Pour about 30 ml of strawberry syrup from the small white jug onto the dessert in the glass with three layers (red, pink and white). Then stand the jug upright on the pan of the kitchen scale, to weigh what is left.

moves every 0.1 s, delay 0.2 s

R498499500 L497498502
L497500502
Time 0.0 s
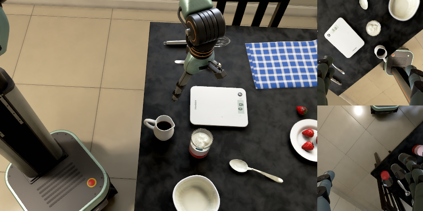C562 R439695207500600500574500567126t500425646i512574647m488574647e388659264 L529706376500600500426500433126t500575645i512426647m488426647e493626444

L498505501499499499500
L499515500497498497500
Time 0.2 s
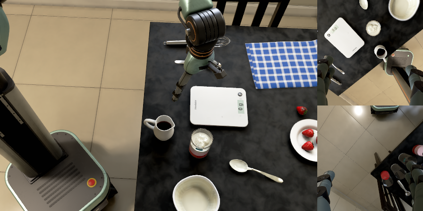C562 R439695207500600500574500567126t500425646i512574647m488574647e388659264 L529706376500600500426500433126t500575645i512426647m488426647e493626444

L498526500495497495500
L496537500493496494500
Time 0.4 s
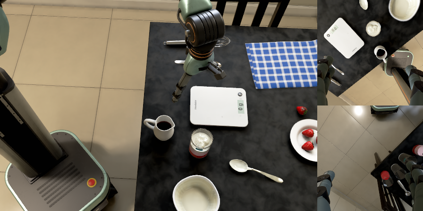C562 R439695206500600500574500567126t500425646i512574647m488574647e388659263 L529709375501600498426500432126t500575645i512426647m488426647e492630445

L494544500491494493500
L490550502490493493500
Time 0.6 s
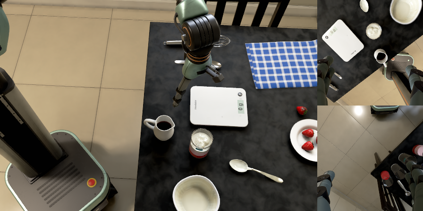C562 R439695206500600500574500567126t500425646i512574647m488574647e388659263 L529714375504600495428500431126t500575645i512426647m488426647e491630445

R498499501 L486552504489493492500
L480551505488494491500
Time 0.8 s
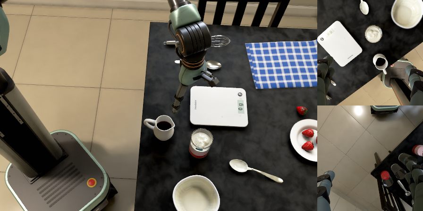C562 R439695206500600500574500567126t500425646i512574647m488574647e388659263 L528724375509599489431499428126t500575645i512426647m488426647e489636447

L475547507488494491500
L470542508489495492500
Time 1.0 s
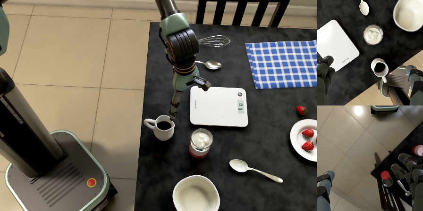C562 R439695207500600500574500567126t500425646i512574647m488574647e388659264 L525738376517596480435496424126t500575645i512426647m488426647e480647451

L467538509489496493500
L466531510490496494500
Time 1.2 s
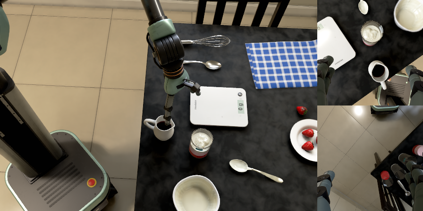C562 R439695207500600500574500567126t500425646i512574647m488574647e388659264 L521745377522594475437494422126t500575645i512426647m488426647e476650453

L467523510491497495500
L470516508492498496500
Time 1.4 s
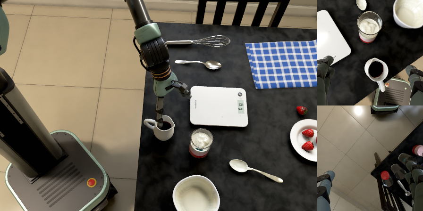C562 R439695207500600500574500567126t500425646i512574647m488574647e388659264 L514753378527591468439490421126t500575645i512426647m488426647e467657456

L476511507494499498500
L484506505497499499500
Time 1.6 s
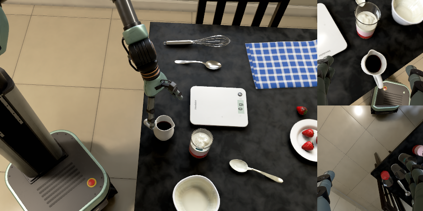C562 R439695207500600500574500567126t500425646i512574647m488574647e388659263 L506758381531587462440487421126t500575645i512426647m488426647e455661459

L491503502499500499500
hold
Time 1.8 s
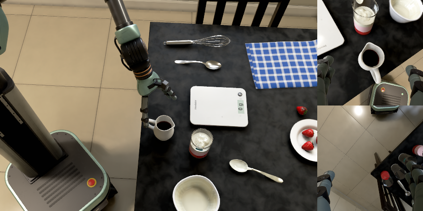C562 R439695207500600500574500567126t500425646i512574647m488574647e388659263 L503760382532586460441485421126t500575645i512426647m488426647e451661460

hold
L499499501
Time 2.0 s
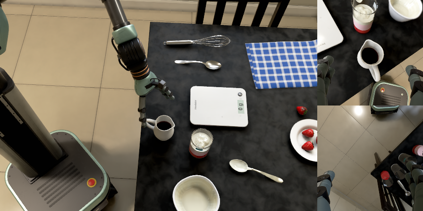C562 R439695207500600500574500567126t500425646i512574647m488574647e388659263 L502760382533585460441485421126t500575645i512426647m488426647e450662460

hold
L499500501t500492500i500508500m500508500
L500503499t500488500i500512500m500512500
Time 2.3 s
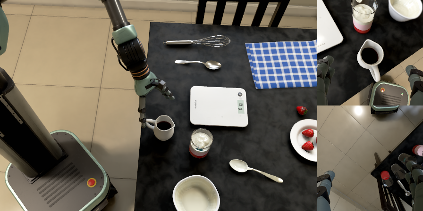C562 R439695207500600500574500567126t500425646i512574647m488574647e388659263 L502760382533585460441485421126t500575645i512426647m488426647e450662460

L501508497t500489500i500511500m500511500
L502514496499499500500t500491500i500511500m500511500
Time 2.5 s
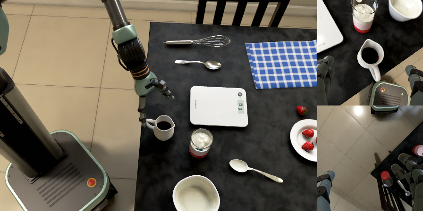C562 R439695207500600500574500567126t500425646i512574647m488574647e388659263 L502761382533585460441485421122t500570646i512431647m488431647e450663459

L504520494t500493500i500511500m500511500
L505525492t500494500i500510500m500510500
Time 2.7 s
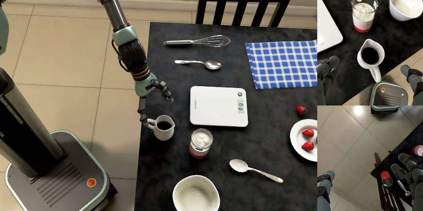C562 R439695207500600500574500567126t500425646i512574647m488574647e388659263 L503763381533585459441485421107t500563646i512438647m488438647e447666457

L506528490t500494500i500504500m500504500
L507529490t500494500i500503500m500503500
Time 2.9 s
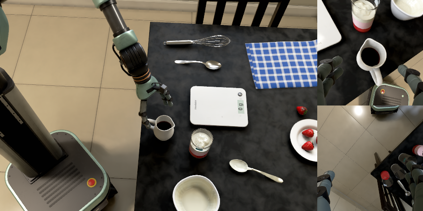C562 R439695207500600500574500567126t500425646i512574647m488574647e388659263 L504768380533585459441485421096t500558646i512446647m488446647e444672453

L506528491t500499500i500504500m500504500
L505524492t500502500i500501500m500501500
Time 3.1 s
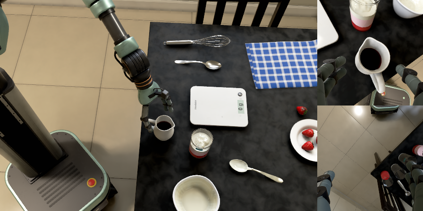C562 R439695207500600500574500567126t500425646i512574647m488574647e388659263 L505774378533585459441484421090t500555646i512448647m488448647e442679448

L504518494t500499500i500501500m500501500
L503512496t500489500i500508500m500508500
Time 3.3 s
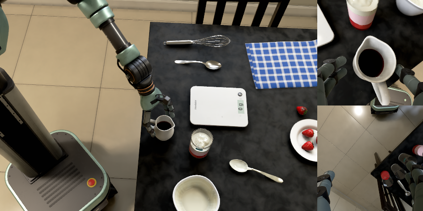C562 R439695206500600500574500567126t500425646i512574647m488574647e388659263 L507780376533585459441484421086t500554646i512450647m488450647e441683442

L501507498t500497500i500501500m500501500
L500502499i500498500m500498500
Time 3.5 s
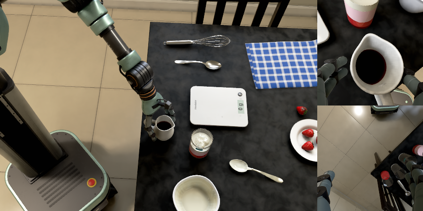C562 R439695206500600500574500567126t500425646i512574647m488574647e388659263 L508783374533585459441484421086t500554646i512451647m488451647e441685439

hold
hold
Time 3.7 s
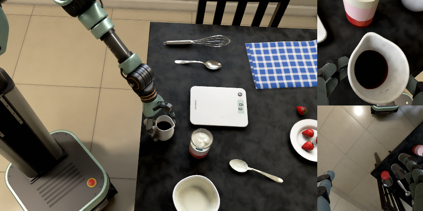C562 R439695207500600500574500567126t500425646i512574647m488574647e388659263 L508785374533585459441485421078t500549646i512454647m488454647e441686438

hold
hold
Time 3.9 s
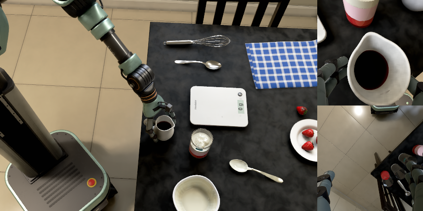C562 R439695207500600500574500567126t500425646i512574647m488574647e388659263 L508785374533585459441485421084t500551646i512450647m488450647e441686438

hold
L498498501
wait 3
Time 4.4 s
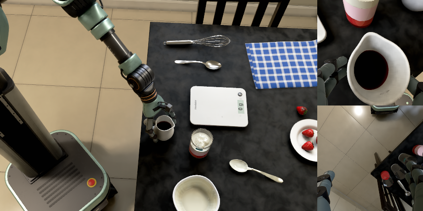C562 R439695207500600500574500567126t500425646i512574647m488574647e388659263 L508785374533585459441485421084t500551646i512450647m488450647e441686438

Lt500494500i500504500m500504500
hold
Li500504500m500504500
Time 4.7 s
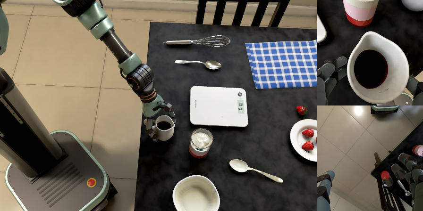C562 R439695207500600500574500567126t500425646i512574647m488574647e388659263 L508785374533585459441485421082t500550646i512451647m488451647e440686439

Li500504500m500504500
Li500504500m500504500
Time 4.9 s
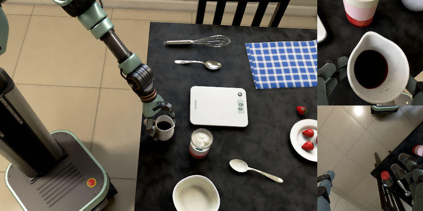C562 R439695207500600500574500567126t500425646i512574647m488574647e388659263 L508785374533585459441485421075t500546646i512454647m488454647e440686439

Li500505500m500505500
Lt500498500i500505500m500505500
Lt500497500i500500499m500505500
Lt500496500i500499500m500499500
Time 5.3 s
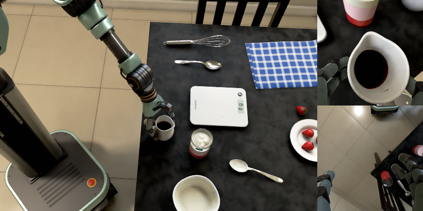C562 R439695207500600500574500567126t500425646i512574647m488574647e388659263 L508785374533585459441485421069t500545646i512458647m488459647e441686439

Lt500494499i500506499m500505499
Lt500485498i500513499m500512498
Lt500477496i500520498m500520497
L499498501i500518498
Lt500475495i500520497m500521497
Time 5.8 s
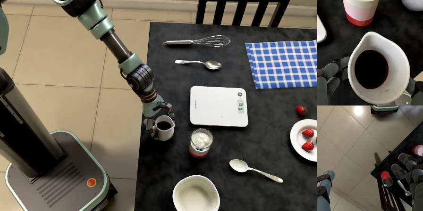C562 R439695207500600500574500567126t500425646i512574647m488574647e388659263 L508785374533585459441485421065t500543646i512460647m488460646e441686439

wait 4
L499498500
hold
hold
L499493500
L499487500500499500500
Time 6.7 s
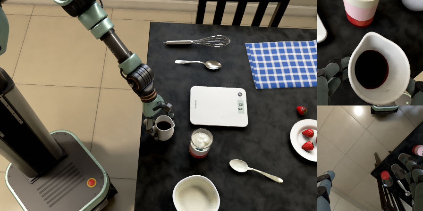C562 R439695207500600500574500567126t500425646i512574647m488574647e388659263 L508785374533585459441485421065t500543646i512460647m488460647e440685439

L499478500500498500500
L499470499500496502500
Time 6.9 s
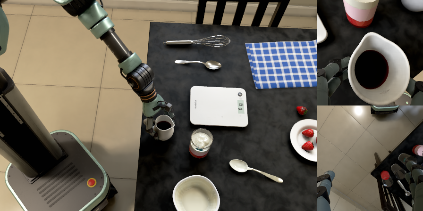C562 R439695207500600500574500567126t500425646i512574647m488574647e388659263 L508783374533585459442485420065t500542646i512460647m488460647e441685440

L501464495501490506500
L505463489502484510500
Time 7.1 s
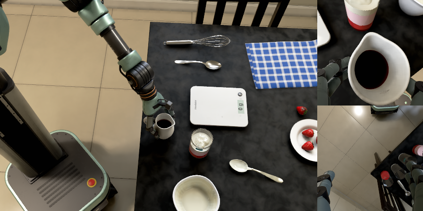C562 R439695207500600500574500567126t500425646i512574647m488574647e388659263 L508777374533586460444484419065t500542646i512460647m488460647e442682444

L509469482502480513500
L512477478501479516500
